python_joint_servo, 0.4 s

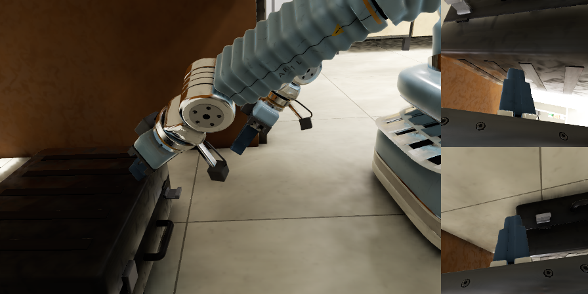R joints -49 72 -39 105 11 -8 28, 598 -32 154, 57 -5 -82, 8 100 -1, 0. L joints 23 67 28 70 -22 13 -35, 770 159 204, 60 -42 -67, 51 86 -8, 0. Torso joints 8. Camera 603 695 476, 4 -91 -40, -100 -2 -6
right.servo_j([-0.862, 1.250, -0.689, 1.826, 0.184, -0.135, 0.481])
right.gripper.move(0.000)
left.servo_j([0.399, 1.161, 0.488, 1.222, -0.387, 0.219, -0.605])
left.gripper.move(0.000)
torso.move(0.008)

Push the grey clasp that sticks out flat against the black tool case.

right.servo_j([-0.947, 1.440, -0.782, 1.657, 0.318, -0.152, 0.547])
left.servo_j([0.243, 1.306, 0.469, 0.876, -0.354, 0.452, -0.542])
